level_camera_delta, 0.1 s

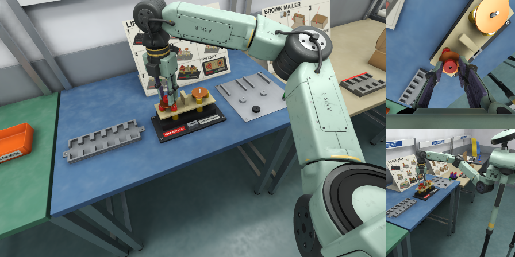R -109 397 509, 0 100 -1, 87 0 -48, 34. Base. Camera 517, -4 74 67, 100 5 0

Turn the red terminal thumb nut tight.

R500500500500444500500 B500500500
